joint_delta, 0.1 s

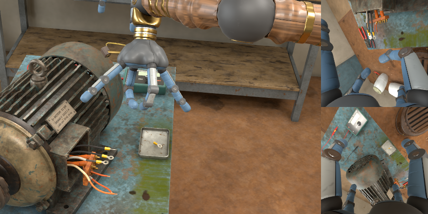R joints 40 92 -81 85 91 -99 -46, 776 -246 428, 0 0 -100, 0 100 0, 195, tips 0 -110 179, 109 0 179, 0 109 179, -109 0 179. L joints 13 100 -112 82 -92 101 3, 735 127 324, 1 57 -82, 45 -74 -51, 40, tips 0 30 163, 146 0 158, 0 -30 163, -143 0 161. Torso joints 436. Camera 672 1170 1076, 0 -82 -58, -100 -5 6

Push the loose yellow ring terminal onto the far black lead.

R501500500501500500500500 L500500500500501500500501i499500500m500500500r497500497
